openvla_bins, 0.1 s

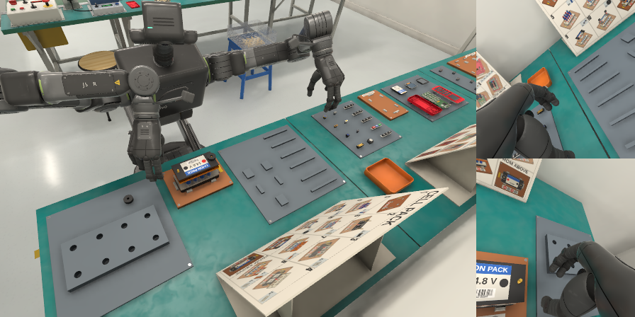R -212 25 683, -5 66 75, 5 75 -66, 38, tips 15 20 124, 24 73 125, 7 73 125, -10 40 66, -22 39 60. L 267 -192 841, -5 66 75, -51 -66 55, 74, tips 15 -2 124, 24 -91 126, 7 -91 125, -10 -40 66, -21 -39 59. Base. Camera 639, 5 -66 -75

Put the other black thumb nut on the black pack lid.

117 134 127 129 118 117 101 128 128 128 128 128 128 128 128 128 128 128 128 128 128 128 128 128 128 128 128 128 195 128 128 128 128 128 128 128 128 128 128 128 128 128 128 128 128 128 128
